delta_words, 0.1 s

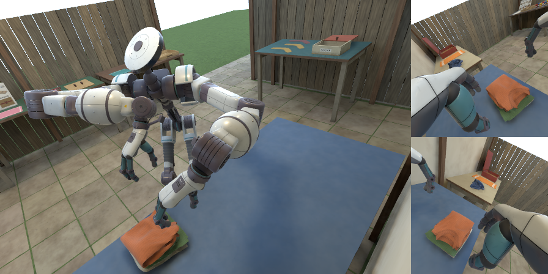R -336 562 651, 10 99 -11, -67 -1 -74, 74, tips 22 11 153, 30 105 155, 6 105 154. L -169 562 435, -10 99 12, 88 3 47, 74, tips 21 -11 153, 30 -106 155, 6 -105 154. Base. Camera 828, -8 56 83, 99 15 0

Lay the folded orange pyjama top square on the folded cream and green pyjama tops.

R left 19 up 15 near 6 ccw 1 open 1t500500500i500501500m500500500 L left 6 up 15 near 18 ccw 1 open 1t500500500i500500500m500500500 B500500500
